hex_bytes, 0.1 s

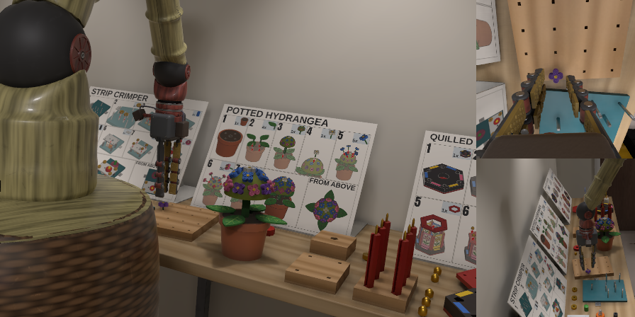R -150 336 1276, 0 100 -1, -33 -1 -95, 33. Base. Camera 412, 2 19 98, 100 -8 0

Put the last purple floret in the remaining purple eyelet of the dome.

80280D85E800800800C01800800800
